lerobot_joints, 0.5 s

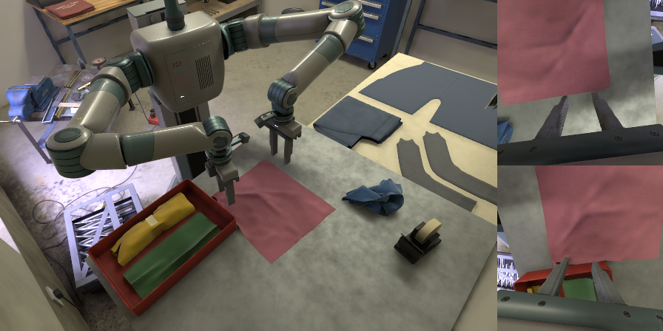R joints 100 35 -98 111 -84 84 -9, 556 -139 91, 0 0 -100, 99 -10 0, 51. L joints 110 29 -111 115 -78 73 0, 523 102 91, -1 0 -100, -99 -14 1, 51. Torso joints 658. Base. Camera 1130 -391 887, -58 35 -73, 56 83 -5
{"right_j1.pos": 99.7, "right_j2.pos": 34.5, "right_j3.pos": -98.5, "right_j4.pos": 111.1, "right_j5.pos": -83.8, "right_j6.pos": 84.3, "right_j7.pos": -8.5, "right_grip.pos": 40, "left_j1.pos": 110.0, "left_j2.pos": 28.6, "left_j3.pos": -111.3, "left_j4.pos": 115.4, "left_j5.pos": -78.3, "left_j6.pos": 72.6, "left_j7.pos": -0.4, "left_grip.pos": 40, "t1.pos": 657.9, "forward.pos": 0.0, "left.pos": 0.0, "turn_left.pos": 0.0}

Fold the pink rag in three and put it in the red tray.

{"right_j1.pos": 98.7, "right_j2.pos": 34.3, "right_j3.pos": -97.9, "right_j4.pos": 110.9, "right_j5.pos": -84.5, "right_j6.pos": 84.6, "right_j7.pos": -20.9, "right_grip.pos": 40, "left_j1.pos": 109.3, "left_j2.pos": 28.2, "left_j3.pos": -111.3, "left_j4.pos": 114.1, "left_j5.pos": -78.6, "left_j6.pos": 72.7, "left_j7.pos": -2.0, "left_grip.pos": 40, "t1.pos": 657.9, "forward.pos": -0.1, "left.pos": -0.1, "turn_left.pos": 0.0}
